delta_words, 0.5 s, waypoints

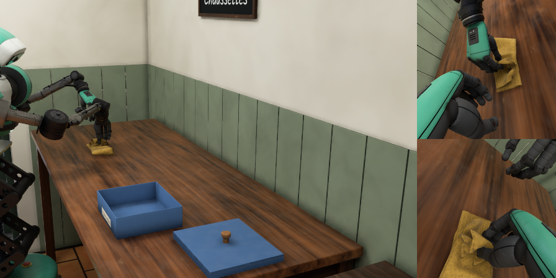R -517 624 2213, 0 100 -1, -21 1 98, 2, tips 16 39 125, 22 56 126, 4 56 126, -12 49 121, -28 51 109. L -596 541 2346, 0 100 1, -74 -1 67, 28, tips 15 -25 124, 21 -68 125, 4 -68 125, -12 -69 121, -28 -71 109. Base. Camera 661, 0 27 96, 100 -1 0

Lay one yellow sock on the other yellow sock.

R right 0 open 89t499448498i500545500m500546501r498555501l499553494 L right 0 open 2t500501500i500500501m500499500r500499500l500499500 B500500500
